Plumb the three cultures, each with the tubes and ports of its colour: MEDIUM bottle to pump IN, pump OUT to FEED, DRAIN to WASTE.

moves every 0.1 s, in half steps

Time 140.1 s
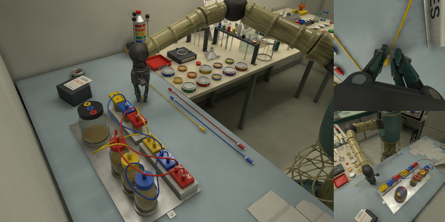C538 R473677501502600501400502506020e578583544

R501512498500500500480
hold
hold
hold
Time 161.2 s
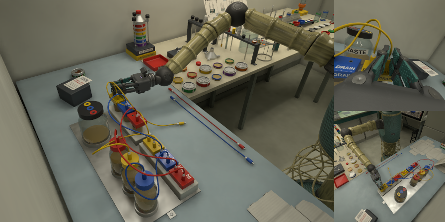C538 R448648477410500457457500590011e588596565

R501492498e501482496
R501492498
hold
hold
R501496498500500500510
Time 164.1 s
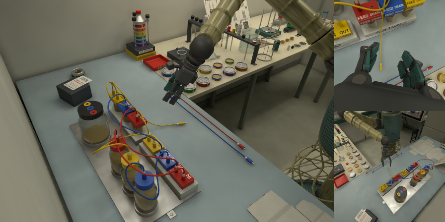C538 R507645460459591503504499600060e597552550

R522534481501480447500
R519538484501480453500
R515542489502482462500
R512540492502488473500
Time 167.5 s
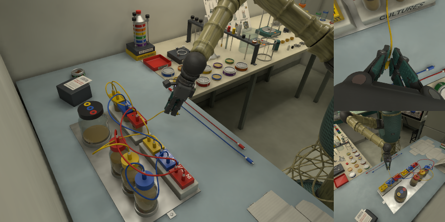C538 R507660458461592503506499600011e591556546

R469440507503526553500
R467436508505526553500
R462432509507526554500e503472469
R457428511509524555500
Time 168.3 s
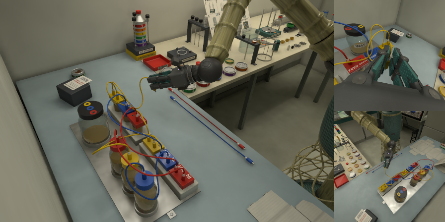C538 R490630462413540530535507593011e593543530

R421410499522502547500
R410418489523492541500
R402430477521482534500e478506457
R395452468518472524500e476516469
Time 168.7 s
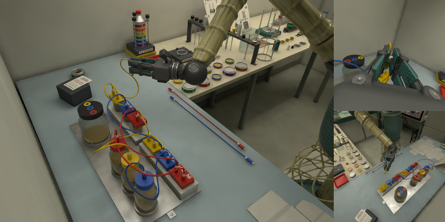C538 R469610460404502529530503595011e589542520

R390472457517462517500e473530485
R393496454513452510500
R398514452510446502500
R412530457504442495500
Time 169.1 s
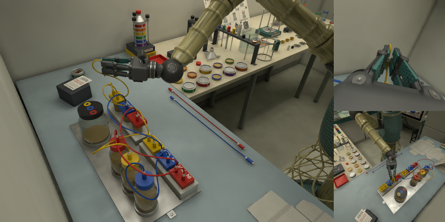C538 R446608450400493497498496600011e583551519

R425544462499444491500
R443552471497452490500
R454554480497462490500
R468548490498476493500e476576527
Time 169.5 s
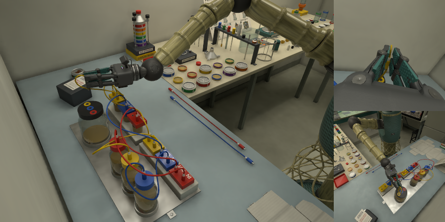C538 R434617443406499466466498594011e576570529

R478538496500486496500e482554512
R489524496
R495516496
R498506499
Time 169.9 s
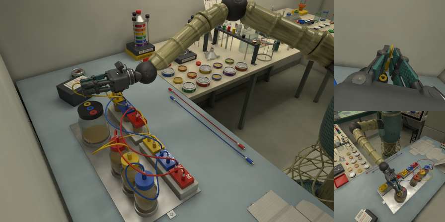C538 R430624442410502457457500590011e573578530

hold
hold
hold
hold
R501512498
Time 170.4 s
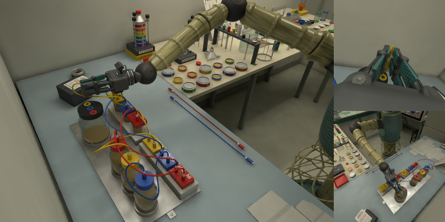C538 R429624442409502457457500591011e573578530

R502526501499500502500
R502530501
R500526500
R500520500
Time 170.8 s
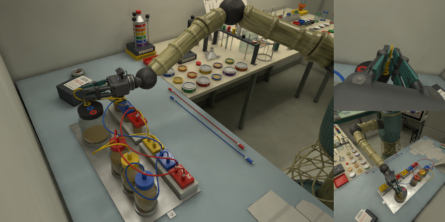C538 R430630442410501457457500590011e572582531

R500520500
R500520500
R500524500
R500534500
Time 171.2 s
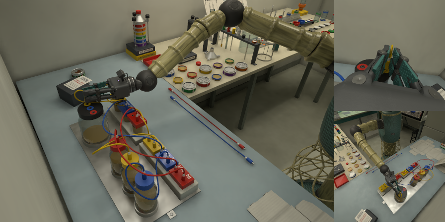C538 R430632442409499458458500591011e571585531

R500546500
R499550497
R499550497
R499550497
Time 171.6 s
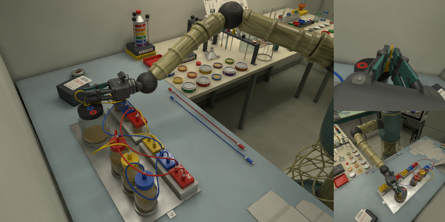C538 R430633442409497458458499591011e571587531

R499548497
R499534497
R499518497e502484494
R499508497e503480493
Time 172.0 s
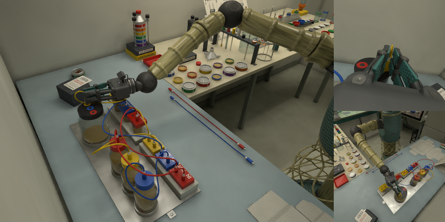C538 R430633442409499458458499591011e571586531

R500500496
R501498496
hold
hold
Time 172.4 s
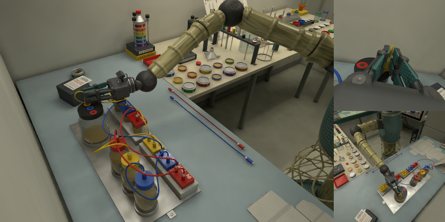C538 R429633442409501457457499591011e571584530

hold
hold
R503490499497500503500
R503482499493500506500
R503470499493500506500
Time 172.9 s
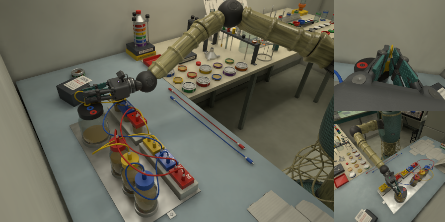C538 R430633442410499457457501590011e572585531

R503452497
R505428498
R507426498
R506436502
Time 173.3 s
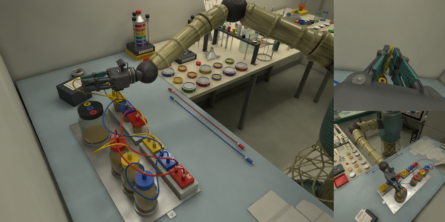C538 R430619442410497457457501590011e573580532

R505432504e518454503
R507430503e519454501
R510438497e516460498
R503466497e509478499
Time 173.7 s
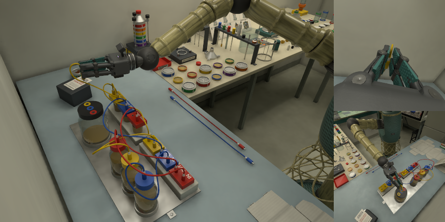C538 R432605442410497457457501590011e577570533

R500492500e503494499
hold
hold
hold
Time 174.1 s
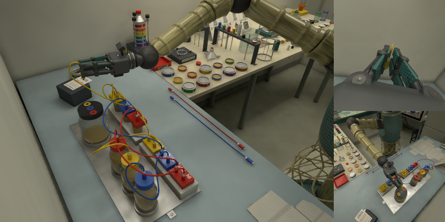C538 R432605443410497457457501590011e578570533

hold
hold
hold
R499512491
R496528483
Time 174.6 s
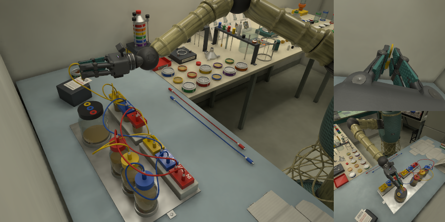C538 R432606442410497457457501590011e577570532

R490548475
R489562472
R493566480500500500500e479538483
R497562492e484534492
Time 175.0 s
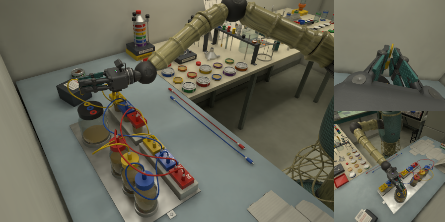C538 R429620437410497457457501590011e573578528

R501542509e495526509
R505524521e502516518
R505506521
R504500512
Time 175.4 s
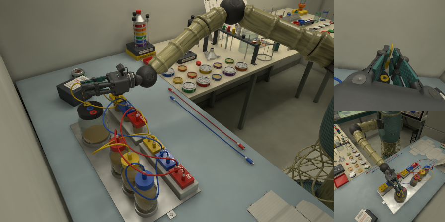C538 R430625441410497457457501590011e572581531

R502498505
hold
hold
hold
hold
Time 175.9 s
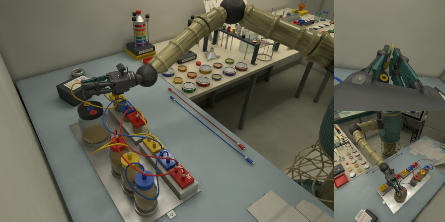C538 R430625441410497457457501590011e573581532

R497512503503500497500
R494524504507498494500
R497528503506498496500
R499526502
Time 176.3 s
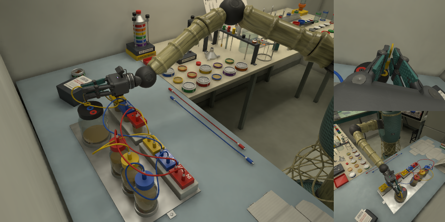C538 R429629442410501456456499590011e572582531

R500520500
R501516498
R501518498
R503524499
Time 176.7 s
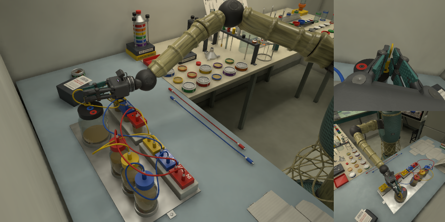C538 R429632442410500457457499590011e571585532

R501534498
R500544500501500496500
R498548499
R498550499e497504492
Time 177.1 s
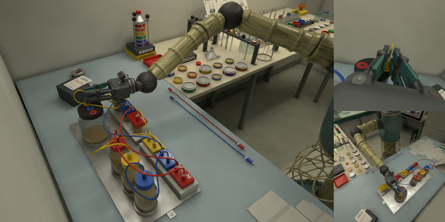C538 R430633442410497457457499590011e571588532

R498550499e495500490
R496546499e500500496
R498526499
R498512499
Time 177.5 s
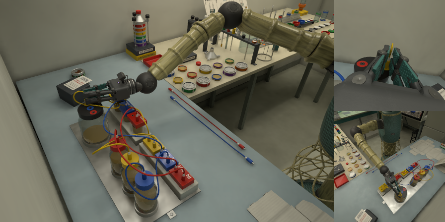C538 R430634442410498457457499590011e571587531

R498502499
R498494499
R500492500
hold
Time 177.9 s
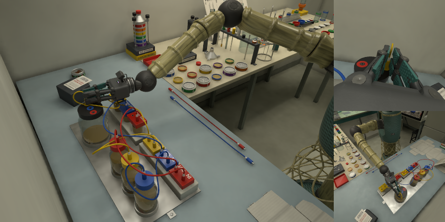C538 R429634442410501457457500590011e571585531

hold
R501496498500500500510
R501498498500500500507e499514508
Re500516511
R502506501
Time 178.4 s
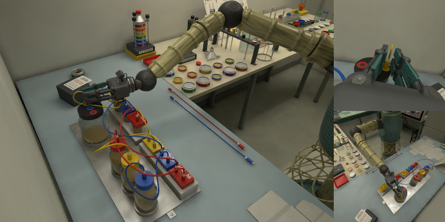C538 R429633442410502457457500590018e571587533

R507498503500498500500
R519490505500500500500
R532478512504506501500e517468517
R538470517507512503500e522442509
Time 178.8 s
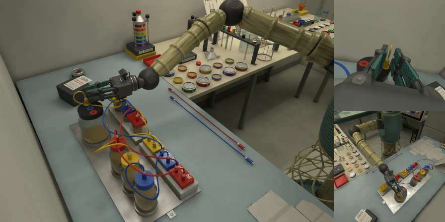C538 R433631444409502458458499591018e574583535

R544460519513520505500
R545450517519530505540
R541448516529540503540
R538450517535546499539
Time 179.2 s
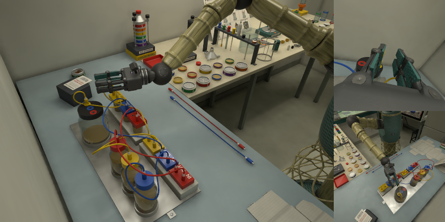C538 R442622448403503477477484596042e579562528

R540452518534548494500
R545454522537548489500
R554460527537548482500
R562466528535544475500e558406385
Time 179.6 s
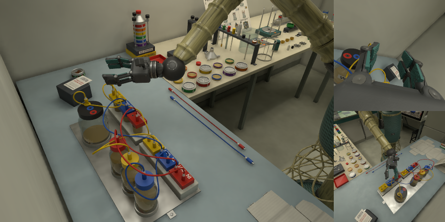C538 R452613454401511512507459591060e589538505

R567478532534540468500
R574490537530536462500
R576504542526528456500
R576514547523520451500
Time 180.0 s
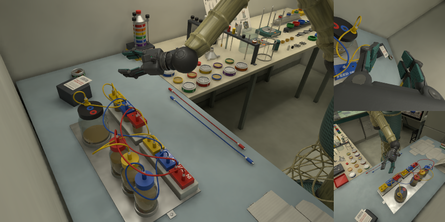C538 R467610462413530540513437576060e601523491

R575522550518512447500
R570530551515504444500
R566536551510494442500
R561538552507486443500
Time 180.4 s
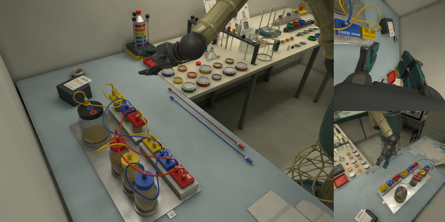C538 R483616473432556547487428568060e608518499

R555538551504478446500
R548536547501472447500
R544536541500466451500
R541536537499464452500
